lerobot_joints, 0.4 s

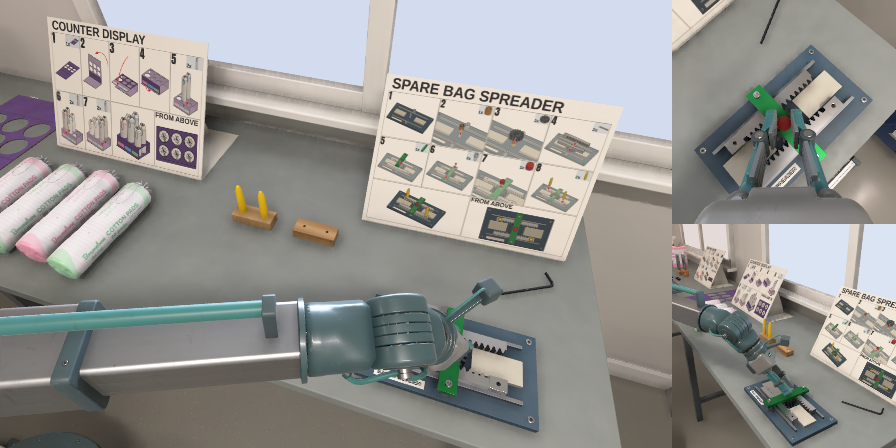R joints 67 87 173 173 19 -53 149, 473 -835 67, 46 -42 -78, -67 -74 0, 18. Torso joints 591. Base. Camera 178 -721 617, 64 18 -75, 29 -96 2
{"j1.pos": 66.7, "j2.pos": 87.5, "j3.pos": 172.7, "j4.pos": 172.7, "j5.pos": 18.7, "j6.pos": -52.8, "j7.pos": 148.8, "grip.pos": 19, "t1.pos": 591.0, "forward.pos": 0.0, "left.pos": 0.0, "turn_left.pos": 0.0}

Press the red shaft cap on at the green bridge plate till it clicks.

{"j1.pos": 66.7, "j2.pos": 86.9, "j3.pos": 173.0, "j4.pos": 172.9, "j5.pos": 18.8, "j6.pos": -52.2, "j7.pos": 148.6, "grip.pos": 9, "t1.pos": 591.0, "forward.pos": 0.0, "left.pos": 0.0, "turn_left.pos": 0.0}
